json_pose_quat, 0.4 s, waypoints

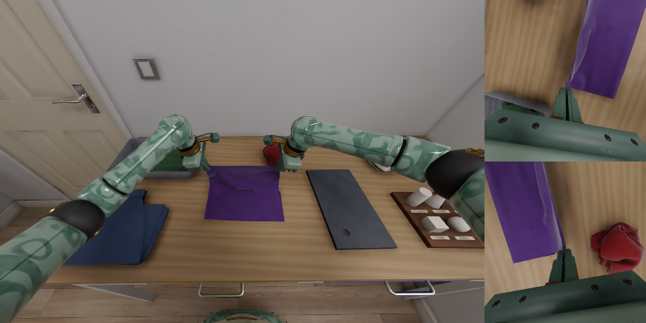R 565 -136 130, 21 19 -96, 98 1 21, 2. L 565 131 135, 20 -23 -95, -98 0 -21, 2. Base. Head 0 46. Camera 146 0 599, 70 0 -72, 0 -100 0
{"right": {"position": [0.565, -0.136, 0.130], "rotation": [0.008, 0.689, 0.711, 0.141], "gripper": 0.002}, "left": {"position": [0.565, 0.131, 0.135], "rotation": [0.008, 0.690, -0.707, 0.155], "gripper": 0.002}, "base": [0.000, 0.000, 0.000], "head": [-0.001, 0.800]}

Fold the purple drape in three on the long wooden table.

{"right": {"position": [0.539, -0.136, 0.111], "rotation": [0.035, 0.688, 0.710, 0.143]}, "left": {"position": [0.540, 0.131, 0.115], "rotation": [-0.019, 0.689, -0.708, 0.157]}}
